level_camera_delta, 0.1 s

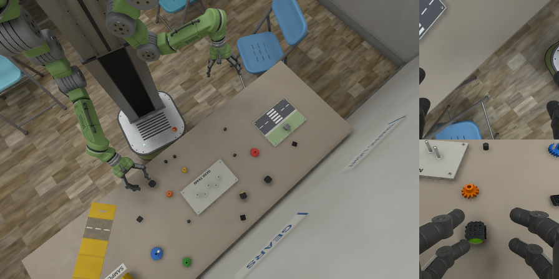R -289 1083 123, 60 62 -51, -64 0 -76, 46, tips 18 -32 147, 18 29 146, -18 29 146, -18 -29 146. L 88 950 626, 21 94 -26, -97 23 5, 126, tips 18 74 147, 18 -74 147, -18 -74 147, -18 74 147. Base. Camera 1163, 2 96 29, 100 -2 0

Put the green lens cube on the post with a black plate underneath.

R500500500500500500504t500499500i500503500m500503500r500496500 L500500500 B500500500
